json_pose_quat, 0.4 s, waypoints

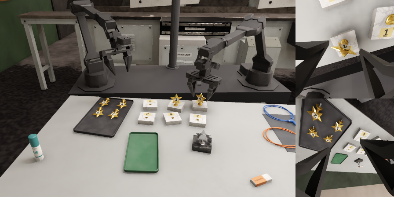R 305 -293 164, 30 22 -93, -60 80 -1, 64. L 365 60 65, -1 2 -100, -67 -74 -1, 66. Camera 1206 -180 526, -87 0 -49, 1 100 0
{"right": {"position": [0.305, -0.293, 0.164], "rotation": [0.179, -0.311, 0.931, 0.056], "gripper": 0.064}, "left": {"position": [0.365, 0.060, 0.065], "rotation": [0.007, -0.934, 0.358, 0.008], "gripper": 0.066}}

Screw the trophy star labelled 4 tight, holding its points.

{"right": {"position": [0.305, -0.293, 0.163], "rotation": [0.182, -0.317, 0.929, 0.059]}, "left": {"position": [0.365, 0.060, 0.066], "rotation": [0.009, -1.000, 0.005, 0.005]}}
